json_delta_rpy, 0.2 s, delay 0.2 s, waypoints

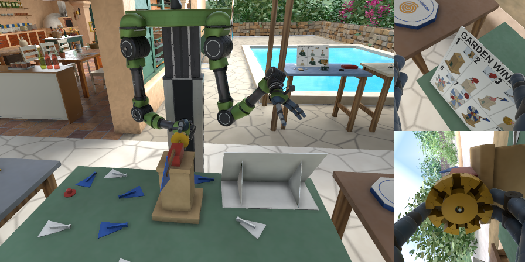R 463 73 284, 100 0 -1, -1 0 -100, 70, tips 0 -44 145, 12 44 146, -12 44 146. L 380 563 360, 54 50 -68, 72 -69 6, 126, tips 0 75 145, 12 -74 147, -12 -74 147. Base. Camera 1417 260 797, -89 -11 -44, -11 99 -2

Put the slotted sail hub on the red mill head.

{"right": {"position": {"x": 10.6, "y": -0.4, "z": 0.4}, "grip": 0.44, "thumb": {"thumb_x": 0.0, "thumb_y": 25.1, "thumb_z": -4.0}, "index": {"index_x": 0.0, "index_y": -21.3, "index_z": -2.9}, "middle": {"middle_x": 0.0, "middle_y": -21.8, "middle_z": -2.9}}, "left": {"position": {"x": 0.3, "y": -0.4, "z": 0.1}, "rotation": {"roll": -0.3, "pitch": -0.4, "yaw": 0.0}}, "base": {"forward": 0.4, "left": 0.0, "turn_left": 0.0}}
